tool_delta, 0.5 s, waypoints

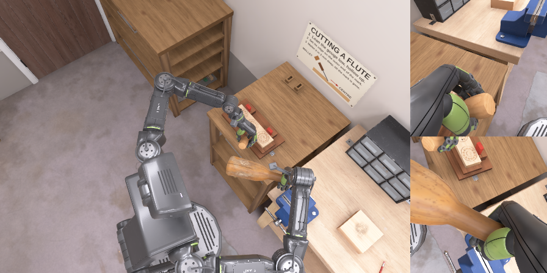R 283 1207 325, -25 91 -34, 33 41 85, 0, tips 13 52 118, 20 40 121, 5 35 118, -11 44 118, -29 48 109. L 156 1291 551, -16 88 -44, -99 -12 11, 27, tips -9 -24 120, 21 -64 124, 5 -69 125, -12 -73 122, -28 -67 109. Base. Camera 2278, -2 91 42, 100 2 0

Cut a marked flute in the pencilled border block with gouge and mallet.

R500499498500503499500t505526485i497481488m499500500r500500500l499499500 L502500496503506511484t514463488i499517494m500512496r500507498l501503499 B500500500
